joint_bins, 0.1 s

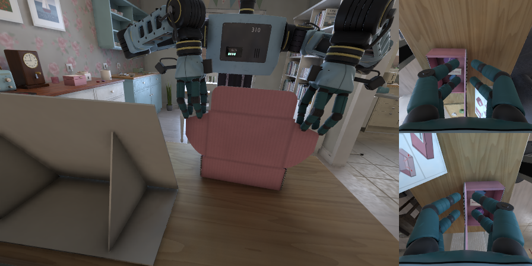R joints 70 43 -66 97 80 -94 -119, 506 -166 198, 5 13 -99, -98 18 -2, 19, tips 18 -16 131, 19 19 131, -19 19 131, -19 -19 131. L joints 73 27 -65 78 76 -96 -142, 550 111 197, 0 -14 -99, 99 -14 2, 19, tips 19 17 131, 19 -18 131, -19 -17 131, -19 16 131. Torso joints 757. Base. Camera 958 -128 323, -92 -4 -38, -7 100 5

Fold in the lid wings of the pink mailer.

127 128 128 128 127 129 128 20 128 130 128 128 127 128 128 127 128 128 129 128 127 128 128 128 127 129 128 24 128 127 128 128 129 128 128 129 128 128 127 128 128 128 128 128
